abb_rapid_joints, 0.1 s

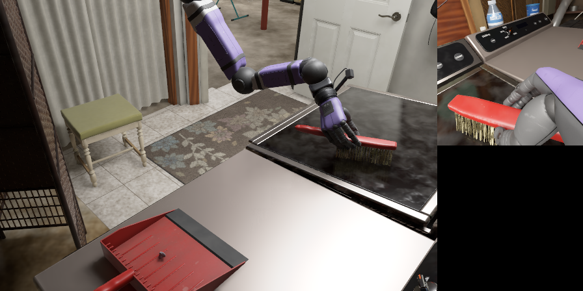R joints -64 31 89 60 -54 26, 431 529 83, 21 68 -70, 96 -28 2, 31, tips 15 22 122, 21 68 123, 4 68 123, -13 63 119, -27 67 108. Torso joints 565. Base. Camera 1339 221 669, -82 -8 -57, -9 100 0
MoveAbsJ [-64.1,31.2,89.4,60.3,-54.3,26.3], vmax, fine, tool0;
g_MoveTo 31.3;
Set_thumb [15.1,21.8,122.0];
Set_index [21.0,68.2,123.2];
Set_middle [4.2,68.0,123.0];
Set_ring [-12.8,62.7,119.3];
Set_little [-27.3,66.6,107.6];
Set_torso [564.7];
Set_base [0.0,0.0,0.0];

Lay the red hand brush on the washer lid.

MoveAbsJ [-64.9,30.8,87.5,58.6,-52.8,29.4], vmax, fine, tool0;
g_MoveTo 16.3;
Set_thumb [16.5,37.8,118.0];
Set_index [20.7,60.0,121.7];
Set_middle [4.1,62.5,121.4];
Set_ring [-12.6,61.7,119.1];
Set_little [-27.0,67.0,107.6];
